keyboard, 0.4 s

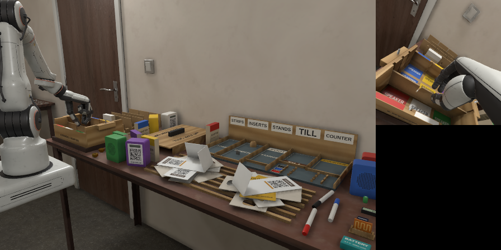R -571 358 1498, 7 99 10, 67 -12 74, 12, tips 21 49 177, 33 82 179, 8 83 178, -15 60 81, -32 59 73. Base. Camera 470, 0 25 97, 100 2 0

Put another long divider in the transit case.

> d1 r2 index 1 0 -1 ring 1 -4 10 little 2 -3 10
